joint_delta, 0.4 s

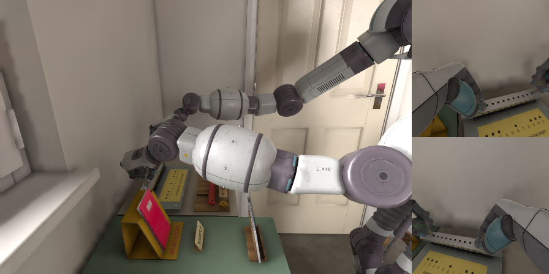R joints 58 21 -29 59 65 -50 15, 922 -135 101, 0 65 -76, 100 1 1, 0, tips 21 44 153, 25 71 155, 9 56 79. L joints 57 15 -28 63 46 -53 24, 920 69 98, 1 -53 -85, -100 -1 -1, 0, tips 21 -45 153, 24 -71 154, 9 -56 78. Torso joints 542. Base. Camera 672 771 485, 6 -94 -34, -100 -6 -2

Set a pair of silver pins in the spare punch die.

R498497501490503505490501t502512497i502488496m500500500 L499497500490502508492500t501489497i502511496m500500500
